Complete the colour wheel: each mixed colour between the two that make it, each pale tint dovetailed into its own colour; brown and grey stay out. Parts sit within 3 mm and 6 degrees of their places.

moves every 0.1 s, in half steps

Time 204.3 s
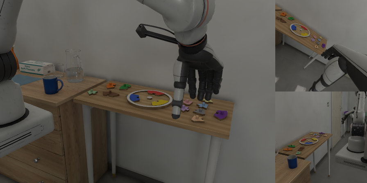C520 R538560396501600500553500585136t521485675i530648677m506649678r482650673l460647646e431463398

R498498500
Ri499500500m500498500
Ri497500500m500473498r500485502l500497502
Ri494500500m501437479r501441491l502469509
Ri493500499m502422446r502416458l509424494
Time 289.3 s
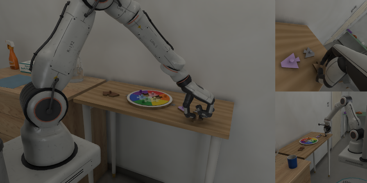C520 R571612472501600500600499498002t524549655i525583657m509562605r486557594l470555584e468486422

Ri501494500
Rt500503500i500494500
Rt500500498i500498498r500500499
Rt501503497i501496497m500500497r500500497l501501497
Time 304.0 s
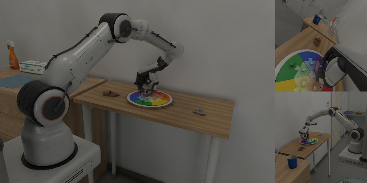C520 R515607540498600502415498552000t524551654i526580656m509564589r486560580l469559573e480514453

R500504502
R498502502
R498502500
hold
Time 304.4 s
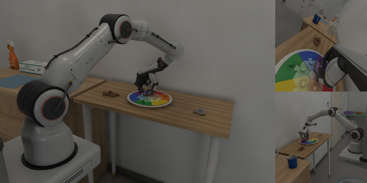C520 R515608541498600502415498552000t524551654i526580656m509564589r486560580l469559573e481514453

R502500498
R500500496
R498500496
hold
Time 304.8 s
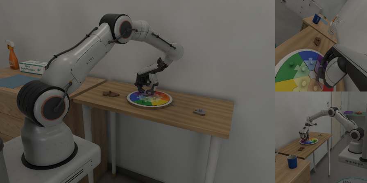C520 R515609540498600502415498552000t524551654i526580656m509564589r486560580l469559573e481514453

R498500500
R498504500
R500506498
R500506498
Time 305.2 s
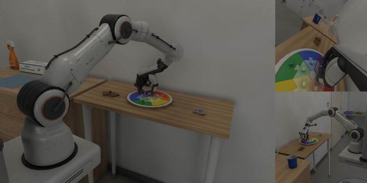C520 R515610541498600502415498552000t524551654i526580656m509564589r486560580l469559573e481515454

R500506498
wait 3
R500498498t501505499i501495498
Rt500502499i500498499
Rt500499500i500501500
R500498498t500499500i500501500
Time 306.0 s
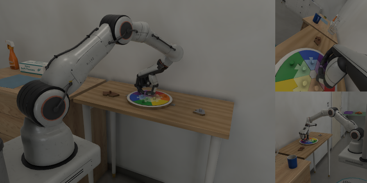C520 R515611541498600502415498552002t524550654i526581656m509564589r486560580l469559573e481515454

Rt500498500i500502500
Rt500497500i500502500
Rt500494500i499507500m500499502r500499502l500499502
Ri499507500m500499508r501496504l500498505
Rt500497500i499505500m500497511r500498508
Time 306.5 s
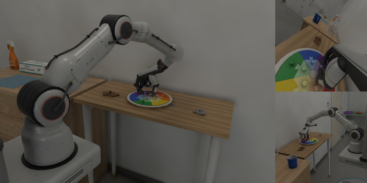C520 R515611541498600502415498552009t524545654i525587656m509563592r486559582l469558574e481515454

R500494498m500498511r500499506l501498508
R500488498m500499508r500500504
R500478498m500500503r500500503l501499506
R498466498m499501503r500500503l501500503
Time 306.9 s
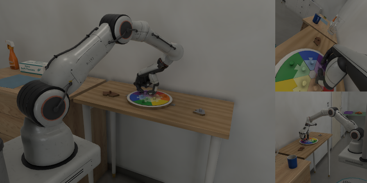C520 R515608540498600502415498552010t524544654i525589657m509561604r486557589l469556582e481514453

R500452496500502500500t500496501i499505500r500500503
R502442490500504500500t500490502i499510500r500500503
R505436472500510500500t498485507i497514506m500500501r500500503
R508434448500518500500t495485514i497516516
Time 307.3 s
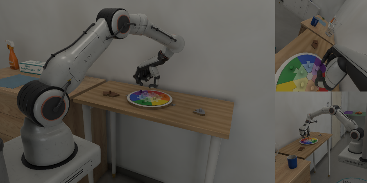C520 R515597538498600502417498556024t523535657i523599658m508562605r486557592l470556584e478508449

R513430421498528500500t498486519i499511519
R516432399498534500500t500491515i500505513
R517434387498540500500i500502506
R517440383498540500500i499502502
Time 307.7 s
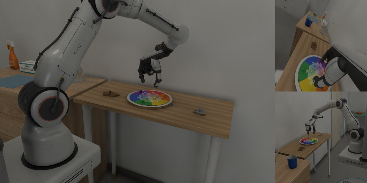C520 R518583518499600502433498574045t522520676i522611677m509562606r486557593l470556584e469490431

R517448385496540500500t502500500
R517460393496538500500t502499500i500501500
R514470407496532500500t499499500
R509484434496522500500
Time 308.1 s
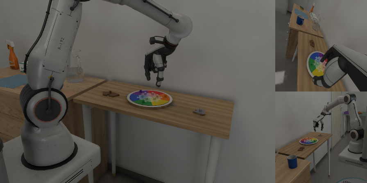C520 R522574495500600502457498590046t523520677i521613678m509562606r486557593l470556584e457480414

R506492460496514500500
R503498484
R502500496
hold
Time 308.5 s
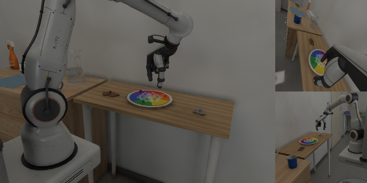C520 R522573490500600501463499593046t521520677i521613678m509562606r486557593l470556584e454479412

hold
hold
hold
hold
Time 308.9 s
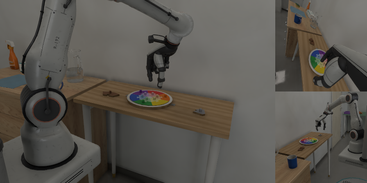C520 R523573490500600500462500593046t521520677i521613678m509562606r486557593l470556584e454479412

R498498500
hold
hold
hold
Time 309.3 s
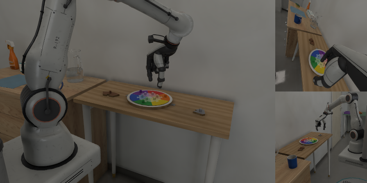C520 R522573490500600500462500593046t521520677i521613678m509562606r486557593l470556584e454479412

done
